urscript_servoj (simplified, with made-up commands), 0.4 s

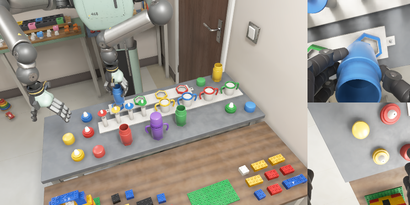R joints 109 28 -127 81 -65 20 52, 618 -242 212, 0 0 -100, 0 100 0, 126, tips 0 -75 145, 23 74 147, 0 74 147, -23 74 147. L joints 95 11 -115 116 -66 -6 -80, 378 21 124, 0 0 -100, -4 -100 0, 48, tips 0 34 144, 23 -23 146, 0 -32 147, -23 -24 146. Torso joints 822. Base. Camera 1356 236 933, -73 -2 -68, 4 100 -7
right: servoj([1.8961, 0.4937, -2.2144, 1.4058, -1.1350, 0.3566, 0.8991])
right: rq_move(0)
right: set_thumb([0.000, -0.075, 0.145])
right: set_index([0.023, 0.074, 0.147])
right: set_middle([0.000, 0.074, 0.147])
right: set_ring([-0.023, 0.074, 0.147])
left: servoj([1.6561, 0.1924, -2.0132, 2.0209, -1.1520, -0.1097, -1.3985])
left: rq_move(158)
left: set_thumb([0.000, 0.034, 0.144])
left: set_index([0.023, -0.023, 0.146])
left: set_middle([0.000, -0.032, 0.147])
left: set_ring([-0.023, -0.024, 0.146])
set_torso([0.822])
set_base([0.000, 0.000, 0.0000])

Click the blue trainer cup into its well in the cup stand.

right: servoj([1.8956, 0.4931, -2.2144, 1.4042, -1.1348, 0.3574, 0.8985])
left: servoj([1.6177, 0.1364, -2.0193, 1.9701, -1.1401, -0.1313, -1.3963])
left: rq_move(188)
left: set_thumb([0.000, -0.012, 0.121])
left: set_index([0.023, 0.001, 0.137])
left: set_middle([0.000, 0.002, 0.135])
left: set_ring([-0.023, 0.002, 0.136])
set_base([0.000, 0.000, -0.0003])
